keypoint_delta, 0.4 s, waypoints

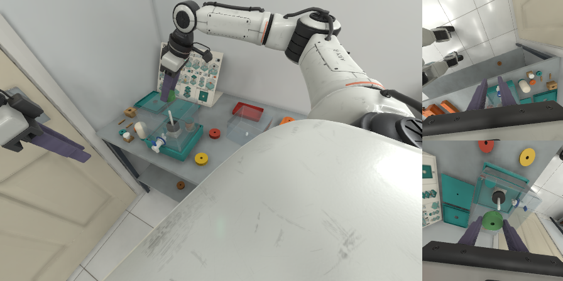R -165 318 521, -41 91 10, -23 0 -97, 57. L -334 310 232, 17 97 20, -77 0 64, 30. Base. Head -49 49. Camera 570, 0 75 66, 100 0 0

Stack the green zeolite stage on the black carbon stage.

R471502490490498491502499500 L500500500500500500500500500
